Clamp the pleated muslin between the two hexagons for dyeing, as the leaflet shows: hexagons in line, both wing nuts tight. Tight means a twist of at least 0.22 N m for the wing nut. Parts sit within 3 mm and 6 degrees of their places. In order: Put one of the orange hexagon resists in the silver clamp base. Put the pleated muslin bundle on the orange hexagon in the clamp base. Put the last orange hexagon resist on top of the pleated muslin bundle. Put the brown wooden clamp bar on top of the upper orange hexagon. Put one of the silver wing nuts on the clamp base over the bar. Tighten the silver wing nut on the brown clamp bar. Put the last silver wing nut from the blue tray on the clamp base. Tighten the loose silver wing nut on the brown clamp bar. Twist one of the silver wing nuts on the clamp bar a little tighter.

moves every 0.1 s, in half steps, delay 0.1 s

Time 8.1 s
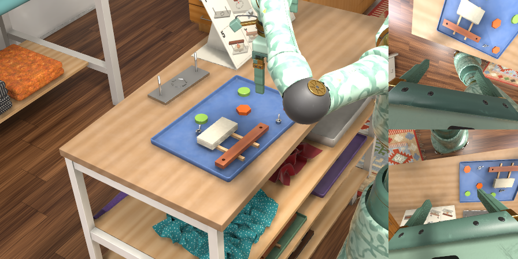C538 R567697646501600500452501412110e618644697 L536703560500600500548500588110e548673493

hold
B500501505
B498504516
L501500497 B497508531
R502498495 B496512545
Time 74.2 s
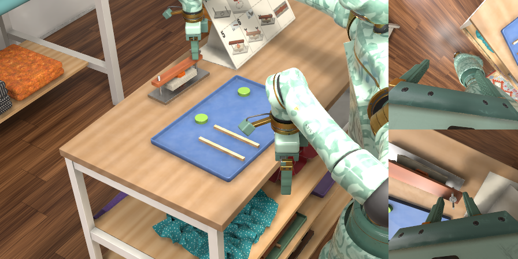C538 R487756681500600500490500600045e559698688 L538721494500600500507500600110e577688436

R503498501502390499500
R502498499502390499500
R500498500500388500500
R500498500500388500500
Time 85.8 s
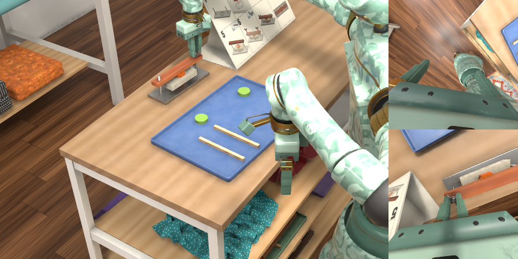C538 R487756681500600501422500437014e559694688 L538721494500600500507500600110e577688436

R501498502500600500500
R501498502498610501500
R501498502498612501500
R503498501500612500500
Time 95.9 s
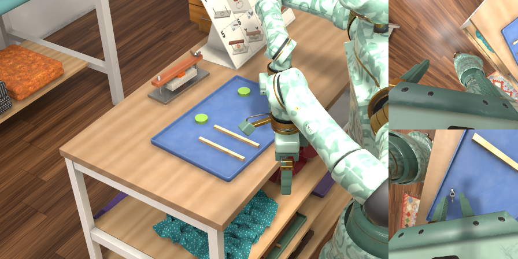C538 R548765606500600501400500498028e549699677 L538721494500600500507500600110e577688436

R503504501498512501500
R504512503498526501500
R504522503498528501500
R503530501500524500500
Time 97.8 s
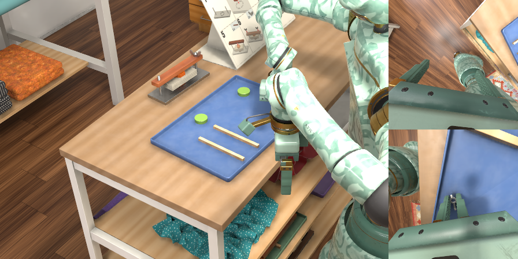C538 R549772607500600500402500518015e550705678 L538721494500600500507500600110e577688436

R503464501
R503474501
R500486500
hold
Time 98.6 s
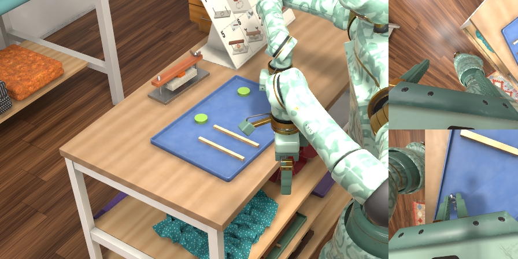C538 R549763607500600500402500519015e550700679 L538721494500600500507500600110e577688436

R503448501
R500436500
R500444500
R503462501
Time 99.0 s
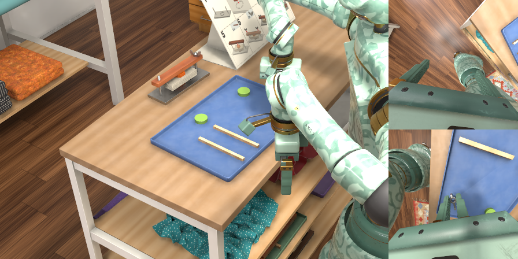C538 R549752607500600500402500519015e551694679 L538721494500600500507500600110e577688436

R503480501
hold
hold
hold
B502502500
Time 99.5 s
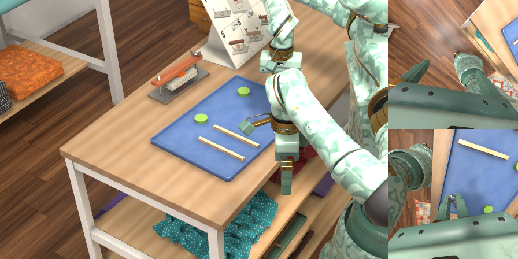C538 R549748607500600500402500519015e551691679 L538721494500600500507500600110e577688436

B506509500
B511518500
B516526500
R498498497 B519531500
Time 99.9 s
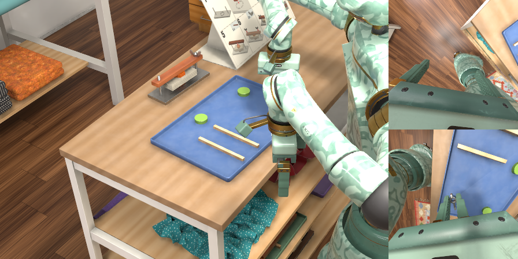C538 R547748603500600500402500519015e549691675 L536721491499600500507500600110e574688433

B521534499
B521535499
B519532500
B517527500
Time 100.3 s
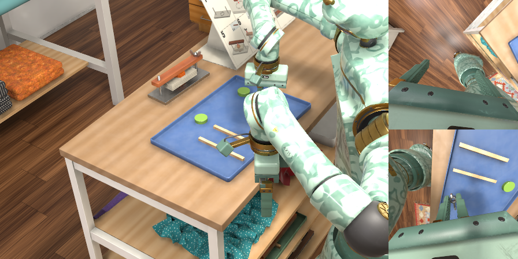C538 R536748590500600500402500519015e539691662 L526721477500600500507500600110e565688419

B511518500
R502500503498500501500 B505509500
hold
hold
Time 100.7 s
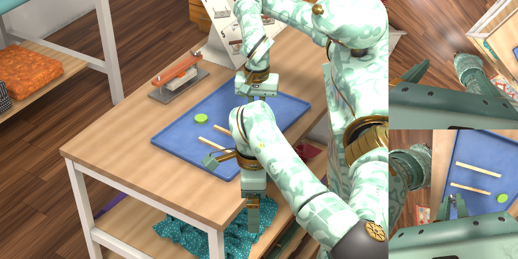C538 R531748581500600500402500519015e534691654 L520722468500600500507500600110e559688411

hold
hold
hold
R503498501
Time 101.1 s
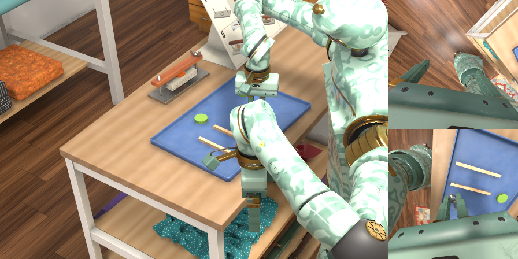C538 R531748581500600500402500519015e534691654 L520721468500600500507500600110e559688411

hold
hold
R490498510
R475498525500498500500
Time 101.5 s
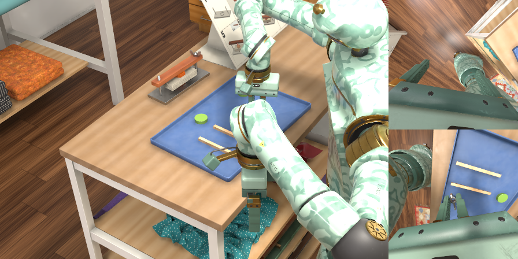C538 R531748582500600500402500519015e534691654 L520721469500600500507500600110e559688411

R458498544500496500500
R442498560500494500500
R430498571501494502500
R427496575501494502500
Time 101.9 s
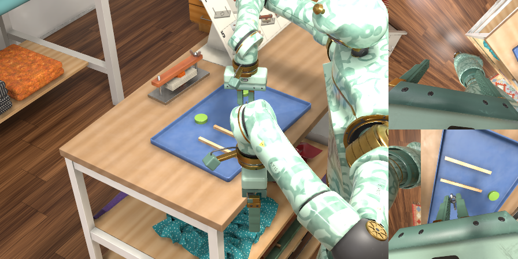C538 R522748590501600499401501516015e540691661 L520721469500600500507500600110e559688411

R425496576501494502500
R424496574503494501500
R424496577503494501500
R424498574501494502500
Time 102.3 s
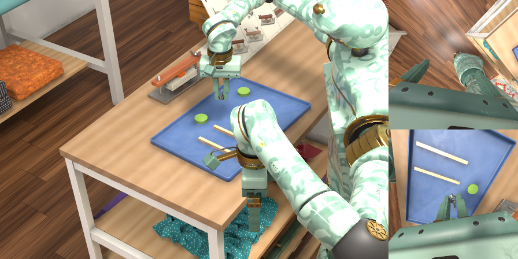C538 R505748606500600500401500511015e546691666 L520721469500600500507500600110e559688411

R424498574501494502500
R424496574501494502500
R424496574501492502500
R424496577501492502500
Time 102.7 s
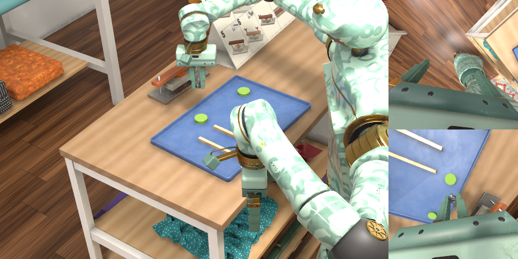C538 R489748622501600499400501507015e546690666 L520721469500600500507500600110e559688411

R424498577501494502500
R424498574501494502500
R426496568503494501500
R434496562503494501500
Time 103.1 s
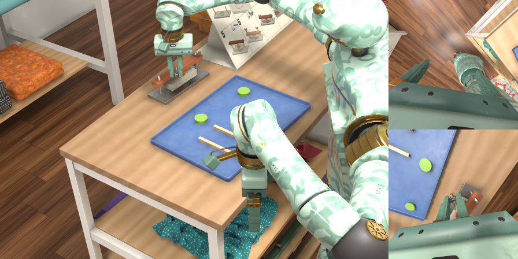C538 R472748639501600499400501502015e541690661 L520721469499600500507500600110e559688411

R450498546
R467498532502498503500
R483498514
hold
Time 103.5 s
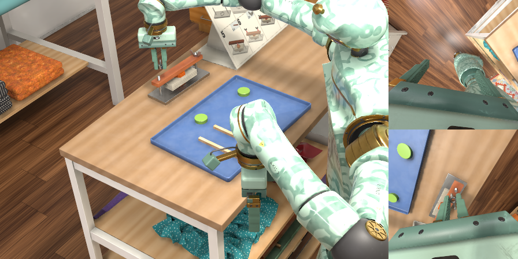C538 R460747649500600500400500499015e533691653 L520721469500600500507500600110e559688411

hold
hold
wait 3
R501506493499500498500
R498512485
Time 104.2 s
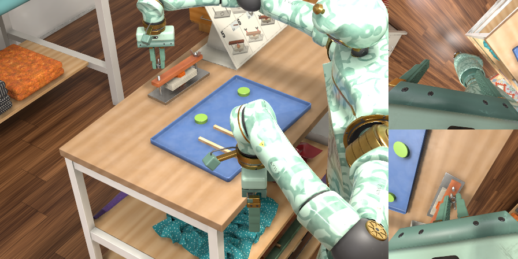C538 R459747650500600500400500499015e532691652 L520721469500600500507500600110e559688411

R497514483
R497512486
R498512492
R500510500
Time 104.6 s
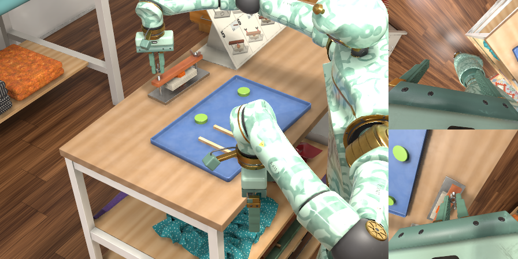C538 R459750647500600500400500499015e531692651 L520721469500600500507500600110e559688411

R502510503
R503510505
R503510505
R502510503
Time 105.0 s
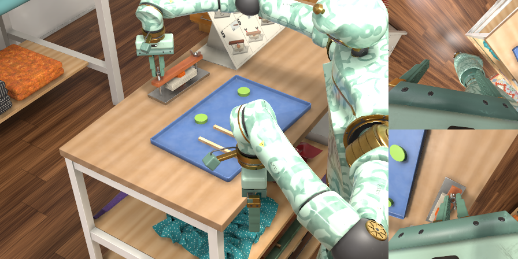C538 R459753647500600500400500499015e531694651 L520721469500600500507500600110e559688411

R501514502
R502516499
R502510499
hold
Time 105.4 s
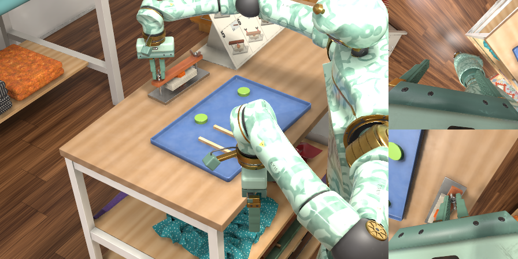C538 R459756647500600500400500499015e531695652 L520721469500600500507500600110e559688411

R502502499
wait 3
R503502501499504498500
R503502501499522498500
R502502499500548500500
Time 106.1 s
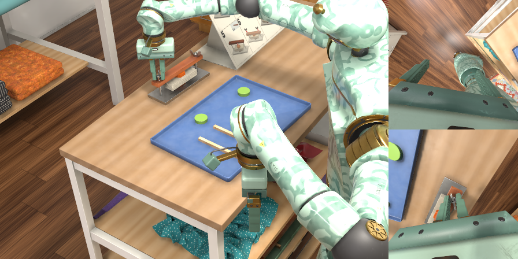C538 R459756647500600500400500499015e531695651 L520721469500600500507500600110e559688411

R500502500499578498500
R500502500499600498500
R501502502500610500500
R501502502499610498500
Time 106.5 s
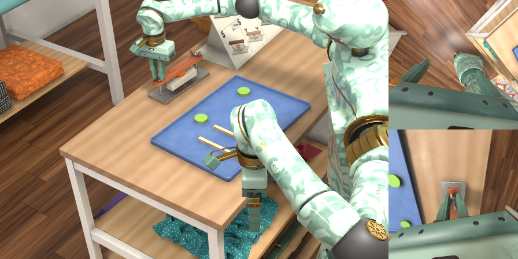C538 R459756647500600500414500551015e531696651 L520721469500600500507500600110e559688411

R501502502499614498500
R501502502499612498500
R501502502499612498500
R501502502499612498500
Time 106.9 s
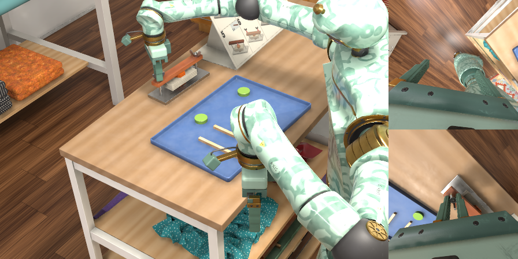C538 R459756648500600500480500598015e531697652 L520721469500600500507500600110e559688411

R502502503499612498500
R502502503499612498500
R502502503499614498500
R502502503499614498500
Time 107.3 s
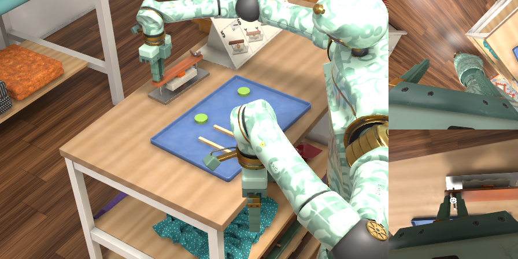C538 R459756648500600500558500581015e531699652 L520721469500600500507500600110e559688411

R502502503499612498500
R502502503499602498500
R502502503500544500500
R502502503500478500530
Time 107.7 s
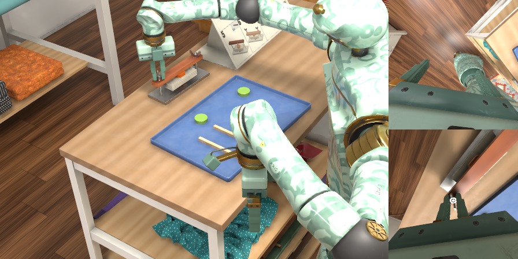C538 R459756648500600500598500522015e531700652 L520721469500600500507500600110e559688411

R501502502500428500500
R501500502501400502500
R500496500501390502500
R500498500501388502500
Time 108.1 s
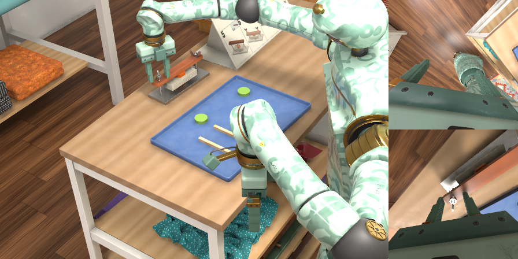C538 R459757648500600500584500554045e531699652 L520721469500600500507500600110e559688411

R499498498501390502500
R502498499500390500500
R502498499500390500500
R501500497501388502500
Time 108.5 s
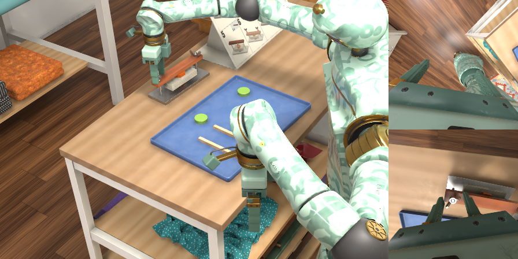C538 R459756648501600500517500599045e531698652 L520721469500600500507500600110e559688411

R501500497501388502500
R502498499500390500500
R502498499500390500500
R502498499498388501500
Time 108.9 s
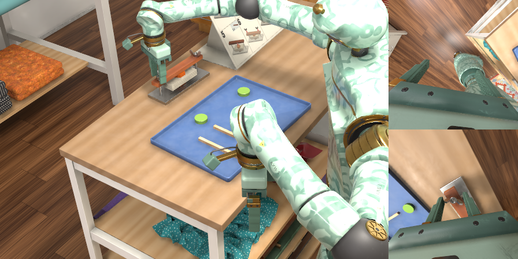C538 R459757648501600500438500579045e531696651 L520721469500600500507500600110e559688411

R502498499498388501500
R501498502501400502460
R500500500501460502460
R500500500500526500467
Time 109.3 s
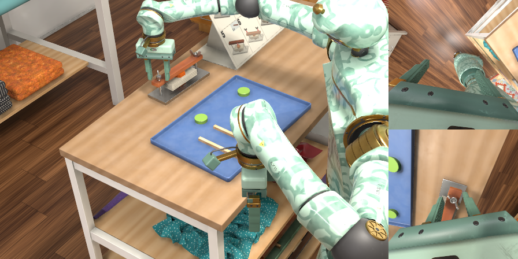C538 R459756647500600500400500509033e531695651 L520721469500600500507500600110e559688411

R502500499499574498500
R500500500499602498500
R501500502499612498500
R501500502500612500500
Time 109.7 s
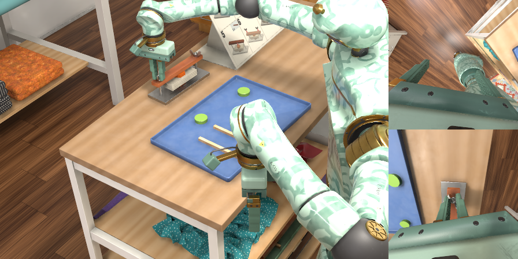C538 R459756647501600500414501551014e531696651 L520721469500600500507500600110e559688411

R501500502500612500500
R501500502499610498500
R501500502499610498500
R501500502499612498500
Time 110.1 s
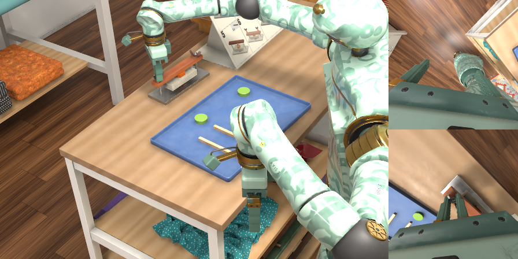C538 R459756648500600500480500598014e531697652 L520721469500600500507500600110e559688411

R501498502499610498500
R502498503499610498500
R502498503500612500500
R502498503502612499500
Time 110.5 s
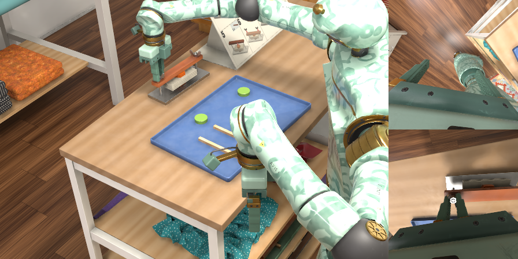C538 R459757648501600500559500581014e531698652 L520721469500600500507500600110e559688411

R502498503499610498500
R502498503499604498500
R502498503500566500500
hold
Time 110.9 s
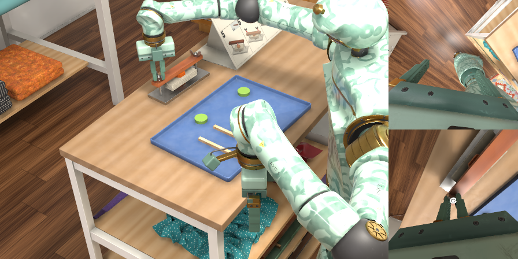C538 R459757648501600499599500512014e531700652 L520721469500600500507500600110e559688411

R502498503502504499500
hold
hold
R502498503500476500531
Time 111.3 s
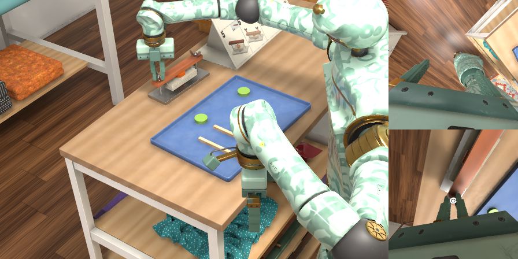C538 R459757648501600500600499501014e531700652 L520721469500600500507500600110e559688411

R502498503500448500500
R502498503501420502500
R500500500501400502500
R499498498501390502500
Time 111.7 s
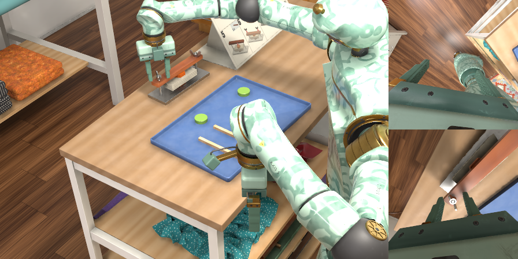C538 R459757648500600500593500536045e531699652 L520721469500600500507500600110e559688411

R499498498501388502500
R501498497500388500500
R502500499500390500500
R499498498501390502500
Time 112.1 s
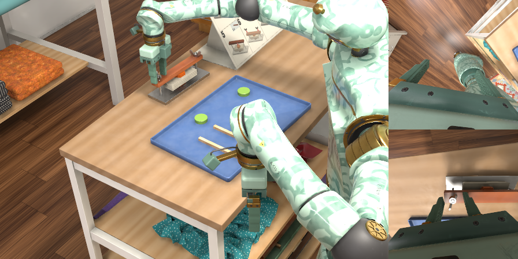C538 R459757648501600500536500593045e531698651 L520721469500600500507500600110e559688411

R501498497501388502500
R502498499500388500500
R503498501500390500500
R502498499498390501500
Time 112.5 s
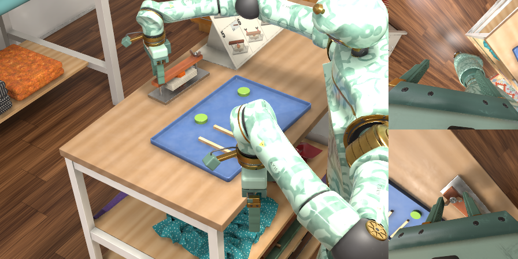C538 R459757648501600500465500593045e531696651 L520721469500600500507500600110e559688411

R502498499498390501500
R502498499501390502500
R502500499501402502460
R502500499500458500460
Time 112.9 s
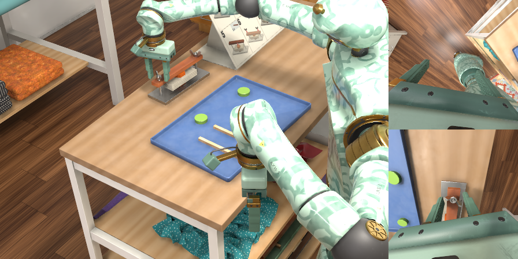C538 R459756647500600500404500527045e531695651 L520721469500600500507500600110e559688411

R500498500500524500470
R500498500500574500500
R500498500499600498500
R500498500499610498500
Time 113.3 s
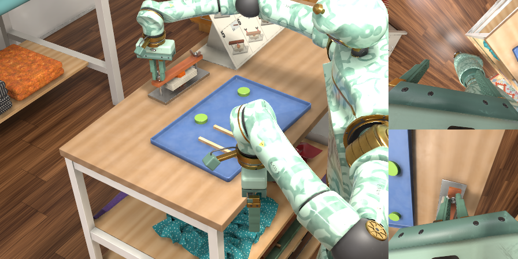C538 R459757647500600500405500532014e531695651 L520721469500600500507500600110e559688411

R500498500500610500500
R501498502500612500500
R499498503500612500500
R499498503499610498500
